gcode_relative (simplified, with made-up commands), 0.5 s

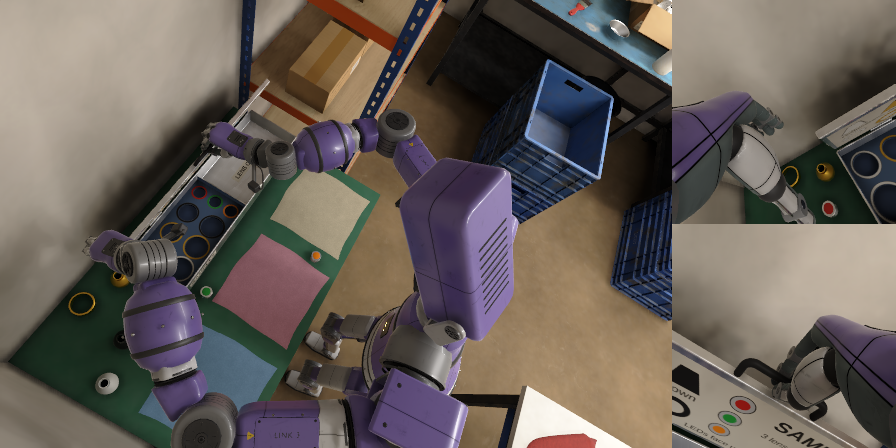R 641 -187 260, 53 -1 -85, 85 -2 53, 0, tips 15 40 124, 21 52 126, 4 48 125, -13 56 121. L 622 148 282, 0 0 -100, -100 0 0, 96, tips 15 12 123, 21 -106 124, 4 -106 125, -13 -107 122. Base. Camera 298 282 1175, -3 -45 -89, -87 -43 25

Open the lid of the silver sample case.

T1 G91 G1 X43.0 Y-1.6 Z7.9 A0.2 B2.8 C0.0 S0.0
